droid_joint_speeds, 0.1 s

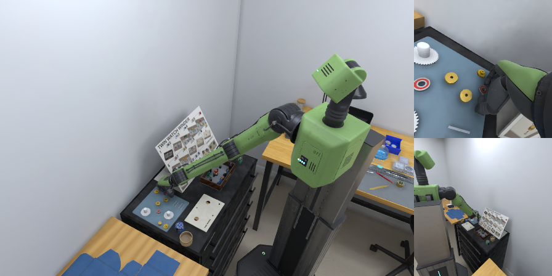R joints 6 35 58 -54 75, 407 -561 881, 0 1 -100, 25 -97 -1, 18, tips 17 24 106, 17 70 107, 6 43 74, -10 40 66. Torso joints 926. Base. Camera 871 347 2147, -48 -59 -66, -78 62 2

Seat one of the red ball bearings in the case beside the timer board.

[-0.02, 0.00, 0.03, -0.01, 0.01, 0.81, 0.000, 0.000, 0.000, 0.000, 0.000, 0.000, 0.000, 0.000, 0.000, 0.000, 0.000, 0.000, 0.000, 0.000, 0.000, 0.00]
